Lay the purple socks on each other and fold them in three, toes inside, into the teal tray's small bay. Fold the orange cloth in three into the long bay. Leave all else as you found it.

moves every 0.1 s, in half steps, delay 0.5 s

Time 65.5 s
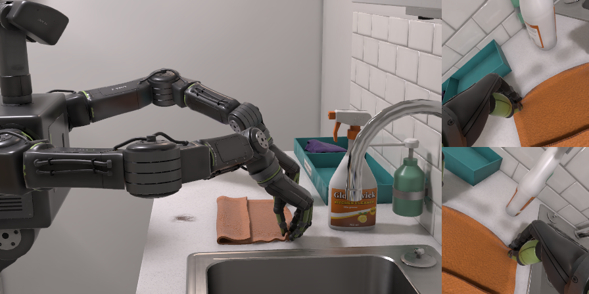C515 R537633557493600507600507503000t515535625i521550625m504551626r488547622l473549609e473574488 L537631607493600493400493496000t515465625i521449626m504450626r488453622l472451610e460568662

R460448495 L461448500500500496500
R451452498499498497500 L452454500500500496500
R442464498500498496500 L442464498500500496500e475474526
R433476498500500496500 L434476497
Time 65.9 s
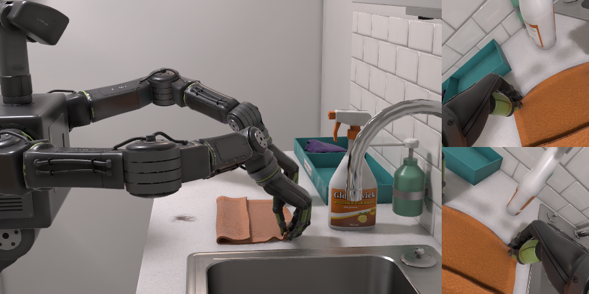C515 R536632557493599507600507503000t516537625i523551626m504552626r488547622l473549609e473574487 L536630607493600493400493496000t516462625i523447626m504449626r488453622l472451609e459568663

R429492497500500496500 L429492497502502496500
R429506497 L431508498
R437522498501500498500 L437522498499500497500
R448530499t501520492i497487495r500501500 L448528499t501480492i497514495m500505497r500499500l500499500
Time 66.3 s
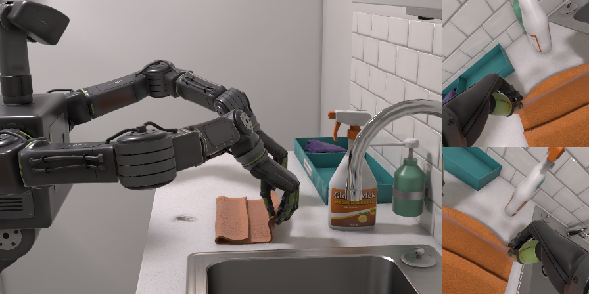C515 R529622556495600506600505504000t516537625i523552626m504552626r488546622l473549609e471568483 L528620607496600493400495496000t516461625i523447626m504449626r488453622l472451609e455562668

R460532497500500500500t500511496i498496498m500501499r499508501l498506501 L459530499500500500500t500490496i497505498m500498499r499493501l499494500e493506510
R470528498t500496499i499510501m499511500r499520502l498517501 L470528500t499506499i499489501m500489500r499480502l498481501
R481518498t500487499i500518500m500517500r499520500l498522500 L481516498t499515499i499485499m500484500r499481500l499480501
R487506499498500499500t500485499i500520500m500513499r501512499l501515499 L487506501t500516500i499481499m500488500r501487499l502483499
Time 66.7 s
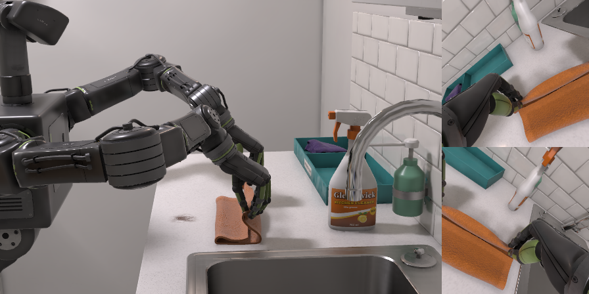C515 R514620556498600507600501504000t516537625i523552626m504552626r488546622l473549609e467567477 L513618607499600494400499497000t516461625i523447626m504449626r488453622l472451609e449560675

R489498500i500515499m500510500r501508498l501507499 L489498500501500498500m500490500r501492499l503493499
R487494501501500498500t500499500i500503498m500502500r501502499l502501499 L487494499499500497500t500501500i500497499m500498500r501498499l501499499
R480486500504500495500t500495500i500505499m500507500r500508500l501507500 L479486497498500495500t500505500i500495500m500492500r500493500l500494500
R476478500504500491500r500506500 L476478496495500491500m500494500r500494500
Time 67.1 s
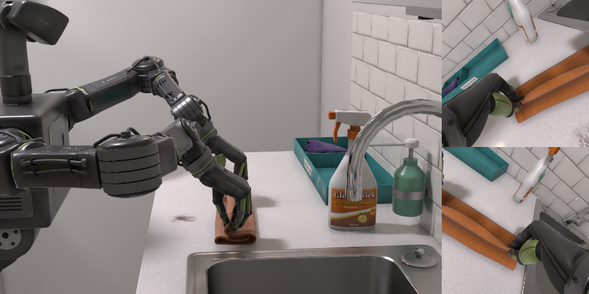C515 R505626556499600507600501504003t515536625i521552626m504555625r487556623l471556610e466570475 L504625606500600493400500497002t515463625i521447626m504445625r487445623l471444610e447561678

R482476507504500486500 L478476490496500485500
R490480513504500482500i500501500 L486480487498500484500
R498486514503500484500 L495488487500502485500
R502494510500500489500 L501492487499502488500
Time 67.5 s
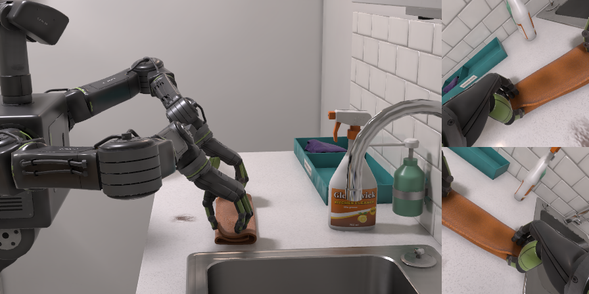C515 R502627556500600507600500504033t515522624i521571626m504570625r488570621l472571609e466570474 L502625606501600493400500497032t515477625i521429625m504431625r488430622l473428609e446562679

R502498505
hold
hold
hold
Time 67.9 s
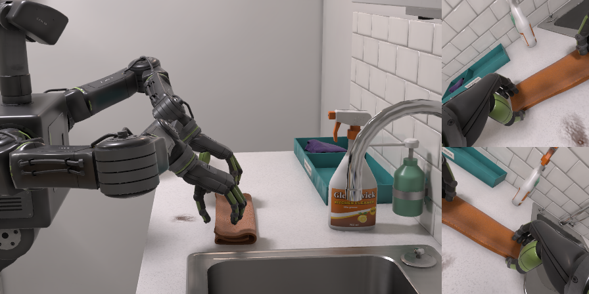C515 R499622558511599511599488504042t515518624i521575625m504575625r488576621l472578609e466569474 L498621604512599490401512497042t515482625i521425626m504425625r488424622l472422609e444562680

hold
hold
L499500502
hold
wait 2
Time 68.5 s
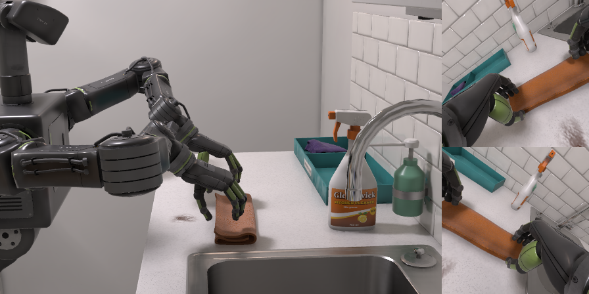C515 R500622559514598511599485504042t515518624i521575625m504575625r488576621l472578609e467569475 L498620603515598490401515497042t515482625i521425626m504425625r488424622l472422609e445562680

R496506498 L498506499503500499500
R494520499501502498500 L501520498
R492528499501504498500 L501528498501502498500
R492528499500504500500 L501528498501504498500
R493522501500504500500 L500522500
R496518500 L501516498500502500500
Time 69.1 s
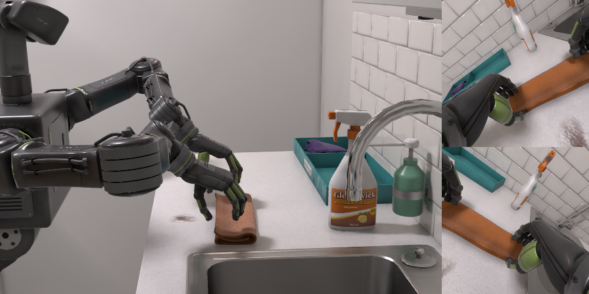C515 R500622559514598511599485504042t515518624i521575625m504575625r488576621l472578609e467569475 L499620603515598490401515497042t515482625i521425626m504425625r488424622l472422609e445562680

R496514500 L501512498
R498508499 L499508497
R500504500 L498506499
R500506500 L498506499
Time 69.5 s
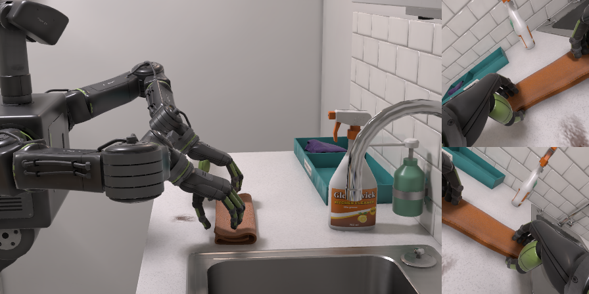C515 R499627558515598511599485501042t515518624i521575625m504575625r488576621l472578609e468572476 L499626603516598491401516499042t515482625i521425626m504425625r488424622l472422609e446566680

R499506502m500500501 L500506500
Rt500501501i500499500r500499500 Lt500497500i500502500m500501500r500501500
R500504500t500504500i500495500m500496500r500495500l500496500 L501504498t500493500i500505500m500505500r500505500l500504500
R504504500t501505500m500495500 L503504499i500506500
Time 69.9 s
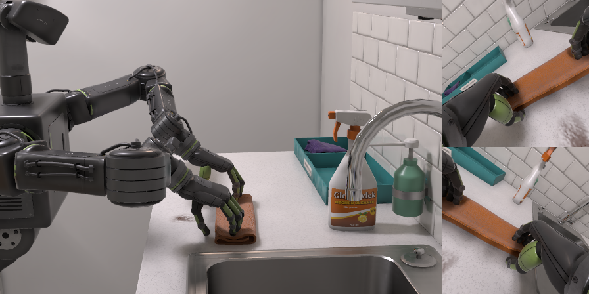C515 R498631559516598510599484500042t515518624i521575625m504575625r488576621l472578609e468574477 L500629603516598491401516500042t515482625i521425626m504425625r488424622l472422609e447568680

R504504500i500495500m500495500r500495500l500496500 L504502500t500494500i500506500m500505500r500505500l500504500
R503502499t500504500i500495500m500496500r500496500l500496500 L503502499t500495500i500506500m500505500r500505500l500504500
R503502499t500503500i500495500m500496500r500496500l500495500 L503504499t500495500i500506500m500504501r500505500l500505500
R504502500t500503500i500495500m500496500r500496500l500495500 L503504499t500495500i500507500m500504501r500505500l500505500
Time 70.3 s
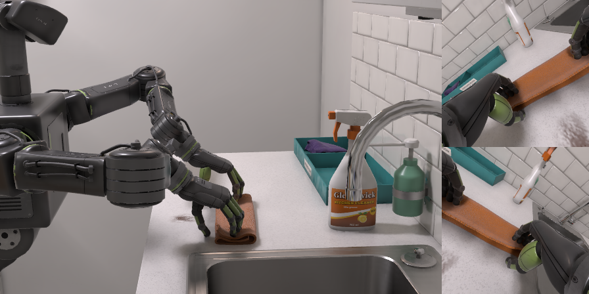C515 R499631559516598510599484500042t514518624i521575625m504575625r488576621l472578609e468575477 L500630603516598491401516500041t515482625i521425626m504425625r488425622l472422609e447568680

R504502500t500504500i500495500m500496500r500496500l500495500 L503504499t500495499i500507499m500505500r500505500l500505500
R503502499t500504500i500495500m500496501r500496500l500495500 L503504499t500495499i500508499m500505500r500505500l500506500
R504504500t500504500i500494500m500496501r500496500l500494500 L503506499t500495499i500507499m500505500r500505500l500506500
R504504500t500504500i500494499m500496500r500496500l500494500 L503506499t500496500i500506500m500505500r500505500l501506500
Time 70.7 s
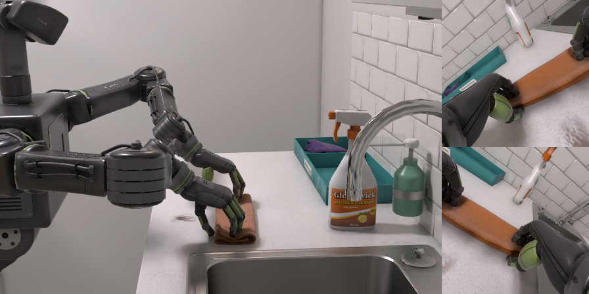C515 R500631559516598510599484500031t515523624i521569625m504570625r488570621l472573609e468575477 L501630603516598491401516499028t515474625i521432626m504431625r488431622l472427610e447568679

R502504501t500504500i500494499m500496500r500496501l500494500 L503504499i500506499m500504500r500505500l501506500
R504504500t499505500i500494500m500496501r500496501l500494500 L503506499t500496500i500507499m500504500r500505500l500506500
R504504500t499506500m500496501r500496500l500494500 L503506499t500494500i500507500m500504501r500506500l500506500
R504506500t499507500i500494500m500496501r500495500l501494500 L503504499m500504501r500506500l500506500
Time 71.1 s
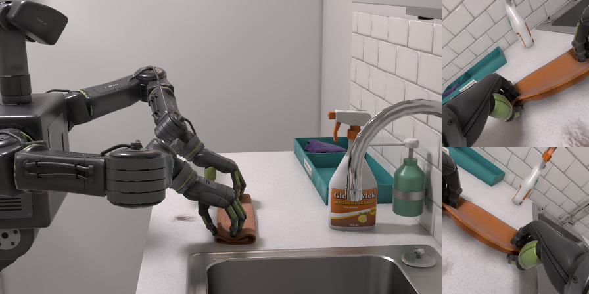C515 R501631559516598510599484500022t515527624i521564626m504565625r488565621l472566609e468575477 L502630603517598491401517499017t515470624i521438626m504437625r488436622l472434610e448568679

R504506500t499503499i500493499m500495500r500495500l501494500 L504506500t500498499i500508498m500505500r500506500l500506500
R504506500i500492499m500495500r500495500l500494500 L504506500m500506500r500506500l500505499
Ri500492498m500494500r500495500 L504506502m500505500r500506499
R500506500m500495500r500495500 Li500502499m500505500
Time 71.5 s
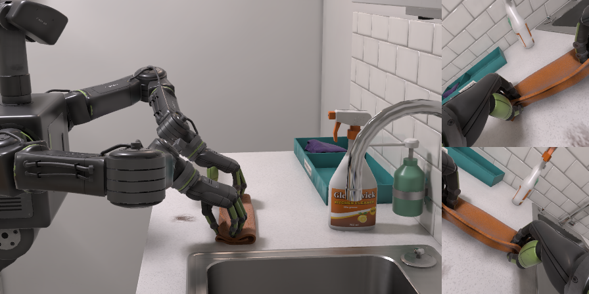C515 R503631559516598510599484500015t516529625i521558626m504559625r488559622l472558610e468575477 L504630603517598491401517500010t515468625i521444626m504442625r487442622l472442610e448568679

Rt499508498i500498499m500499499r500495500 Lt500493499m500501500
Rt500515497i499494498m500498498 Lt500486497i499506498m500502499
Rt501522495i499491497m500496498 Lt501480495i499509497m500503498
R496502498t501524493i498488495m500495498 L497502501t502477492i499512495m500505497
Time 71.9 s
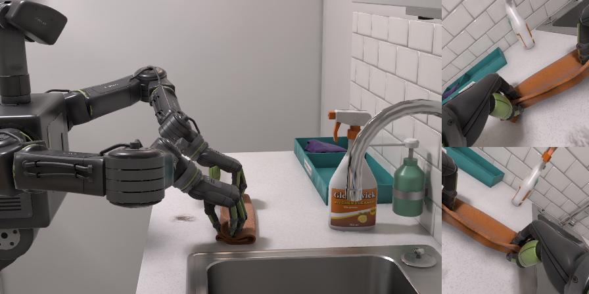C515 R504631559516598510599484500011t516527626i521553626m504554626r488554622l472551610e468574477 L505629603517598491401517500007t515470625i521448626m504447625r487449622l472450609e448568678

R498494499t500523493 L499494502i499512495
R501480498m501494498 L501478503497500501500t501479493m501506498
R503462499 L502460501m501505498
R505444498i500486495 L504442502
